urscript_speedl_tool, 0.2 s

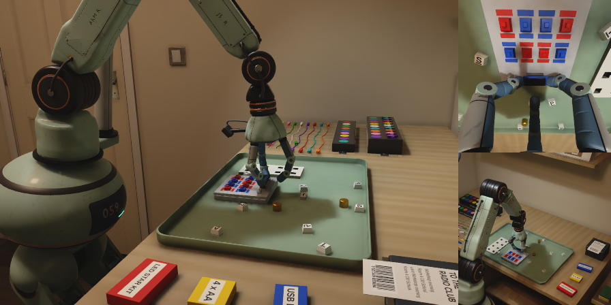R 84 303 858, 8 100 -3, 74 -4 68, 38, tips 0 -28 146, 25 15 147, -21 12 145. Base. Camera 352, -1 27 96, 100 4 0

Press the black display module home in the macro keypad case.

speedl(in_tool([0.000, 0.000, 0.000, 0.00, 0.00, 0.00]), a=5)
rq_move(216)
set_thumb([0.000, 0.007, -0.002])
set_index([-0.011, -0.006, -0.005])
set_middle([0.005, -0.003, 0.000])
set_base([0.000, 0.000, 0.00])
